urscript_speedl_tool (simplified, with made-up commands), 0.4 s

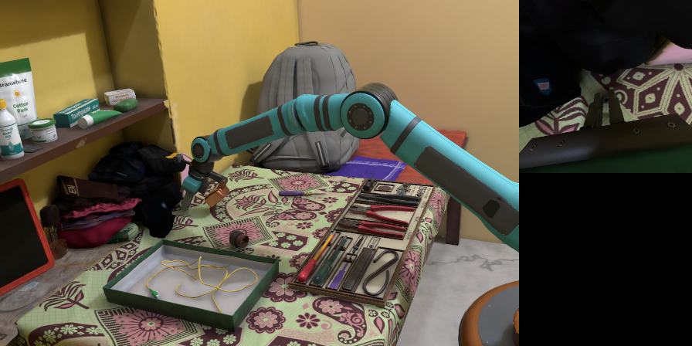R -302 710 1585, -45 88 13, 27 0 96, 11. Base. Camera 725, -3 36 93, 100 8 0

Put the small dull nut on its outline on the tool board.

speedl(in_tool([0.000, 0.000, -0.100, 0.00, 0.00, 0.00]), a=5)
rq_move(235)
set_base([0.000, 0.000, 0.000])
